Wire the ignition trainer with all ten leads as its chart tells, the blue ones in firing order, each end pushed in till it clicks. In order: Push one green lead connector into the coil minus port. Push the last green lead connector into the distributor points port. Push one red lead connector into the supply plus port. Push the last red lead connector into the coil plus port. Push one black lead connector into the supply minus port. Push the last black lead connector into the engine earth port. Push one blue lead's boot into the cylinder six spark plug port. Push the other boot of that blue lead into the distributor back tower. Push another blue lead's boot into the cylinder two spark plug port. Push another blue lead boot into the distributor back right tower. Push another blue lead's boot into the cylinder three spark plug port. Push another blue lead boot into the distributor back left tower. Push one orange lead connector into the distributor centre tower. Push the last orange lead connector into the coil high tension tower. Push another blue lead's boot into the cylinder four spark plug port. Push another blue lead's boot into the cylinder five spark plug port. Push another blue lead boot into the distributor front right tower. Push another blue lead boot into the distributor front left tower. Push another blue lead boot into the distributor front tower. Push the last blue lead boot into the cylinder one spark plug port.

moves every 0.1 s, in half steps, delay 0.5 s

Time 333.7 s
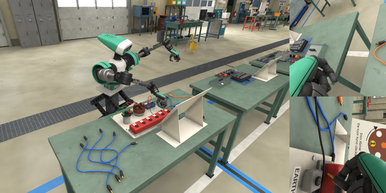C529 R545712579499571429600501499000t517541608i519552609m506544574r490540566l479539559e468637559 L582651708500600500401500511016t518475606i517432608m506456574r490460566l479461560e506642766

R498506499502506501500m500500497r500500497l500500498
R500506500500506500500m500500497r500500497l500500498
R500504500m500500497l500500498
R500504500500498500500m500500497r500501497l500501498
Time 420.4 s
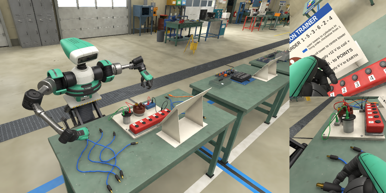C529 R403700479466574558586500550004t516534624i516559626m506545563r490543556l478542551e334642483 L508659564500600500426500567011t518471607i517435608m506457574r490459566l479461560e487643660

R515448487522546501500
R515450487523546498500
R515450487526544497500
R514452489527542495500t501510497i502489497
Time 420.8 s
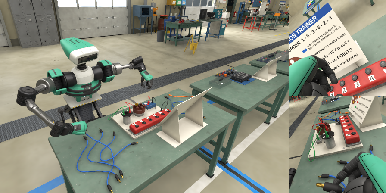C529 R408684477485564575598500520004t515533625i516559626m506545563r490543556l478542551e327638485 L508659564500600500426500567011t518471607i517435608m506457574r490459566l479461560e487643660

R513454491528542493500t501508498i502491498
R513454491527542490500t501510497i502489496
R513452491528542487500t501511497i502487496r500501499
R515450492529540485500t501513496i502486495m500500499
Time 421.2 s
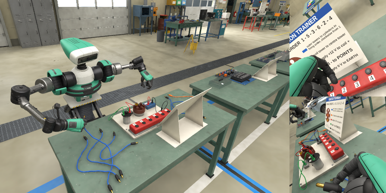C529 R412672474513550586599500485004t515533625i516559626m506545564r490542557l478541552e316637487 L508659564500600500426500567011t518471607i517435608m506457574r490459566l479461560e487643660

R518450491529538481500t501514496i502485495l500500499
R519448491528536478500t501516495i502483494
R519446491529532476500t502516495
R520442490529528472500i503482493
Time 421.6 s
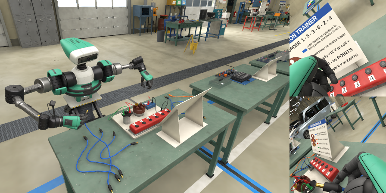C529 R416661471542531585590500456004t515533625i516559626m506545564r490542557l478541552e306639491 L508659564500600500426500567011t518471607i517435608m506457574r490459566l479461560e487643660

R524438487531522468500
R528434487531516466500
R532428484530510465500
R533424482529504467500e538502480
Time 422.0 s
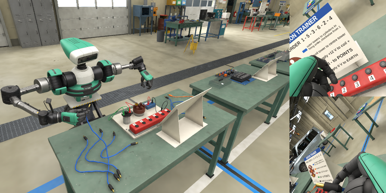C529 R421650469567506574574500433003t515534624i516559626m506545563r490543556l478541551e299643494 L508659564500600500426500567011t518471607i517435608m506457574r490459566l479461560e487643660

R535418481529500467500
R537412482526500468500
R538412480524502474500
R541404479519502478500
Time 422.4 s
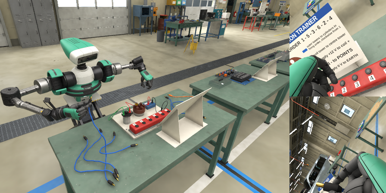C529 R427635465574474562564500423003t516533625i516558626m506545563r490543556l478541551e302646492 L508659564500600500426500567011t518471607i517435608m506457574r490459566l479461560e487643660

R538400480515500483500e556482484
R534400483510500487500e554472488
R528408487e545470493
R520418490504500497500e534466498
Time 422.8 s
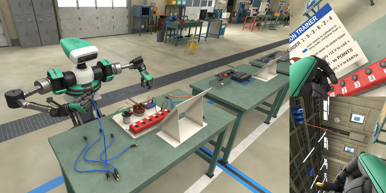C529 R434616461565446554564500423004t516533625i516558626m506545563r490543556l478541551e313646487 L508659564500600500426500567011t518471607i517435608m506457574r490459566l479461560e487642660

R510438494
R504456497
R503480499500502500500
hold
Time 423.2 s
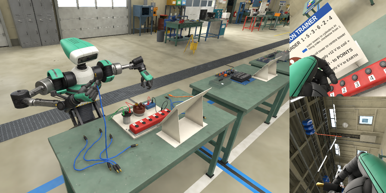C529 R442595457558434548564500423004t516533625i516558626m506545563r490543556l478541551e324641485 L508659564500600500426500567011t518471607i517435608m506457574r490459566l479461560e487643660

hold
hold
hold
hold
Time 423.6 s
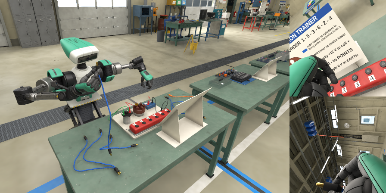C529 R444584455558433547564500423004t516533625i516558626m506545563r490543556l478541551e328637485 L508659564500600500426500567011t518471607i517435608m506457574r490459566l479461560e487642660

hold
hold
R499498502
hold
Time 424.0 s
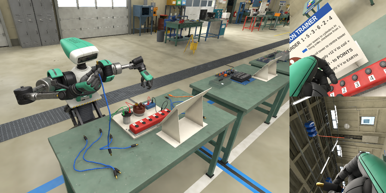C529 R445584455558433547563500422004t516533625i516558626m506545563r490543556l478541551e328637485 L508659564500600500426500567011t518471607i517435608m506457574r490459566l479461560e487642660

hold
hold
hold
R484484501
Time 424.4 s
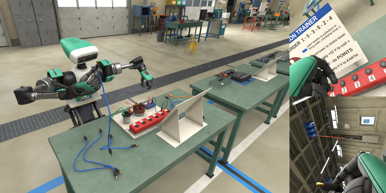C529 R445584455558433547563500422004t516533625i516558626m506545563r490543556l478541551e328637485 L508659564500600500426500567011t518471607i517435608m506457574r490459566l479461560e487642660

R467466504
R450450507
R440442509
R441440508
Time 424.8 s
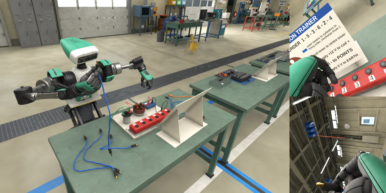C529 R445583456558433547563500422004t516533625i516558626m506545563r490543556l478541551e327637485 L508659564500600500426500567011t518471607i517435608m506457574r490459566l479461560e487642660

R446444508
R455452506
R465464503
R481480502
